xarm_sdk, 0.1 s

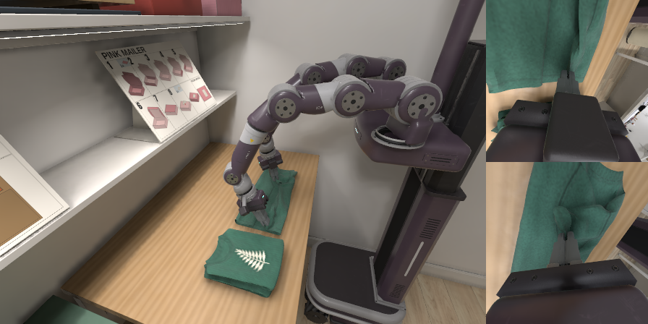R 437 33 802, -22 -12 -97, -81 -52 26, 5. L 413 300 791, -46 -6 -89, -89 1 46, 2. Base. Camera 264 895 1410, 30 -80 -52, -94 -33 -4
right.set_servo_cartesian([437.4, 32.8, 801.7, 165.2, 0.9, -57.6])
right.set_gripper_position(44)
left.set_servo_cartesian([412.6, 299.6, 791.2, 152.6, -3.2, -88.8])
left.set_gripper_position(22)
base.move(0.0, 0.0, 0.0)

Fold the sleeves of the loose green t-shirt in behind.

right.set_servo_cartesian([436.9, 31.5, 800.4, 165.2, 0.9, -57.6])
right.set_gripper_position(63)
left.set_servo_cartesian([418.6, 299.7, 791.2, 154.1, -3.4, -88.9])
left.set_gripper_position(3)
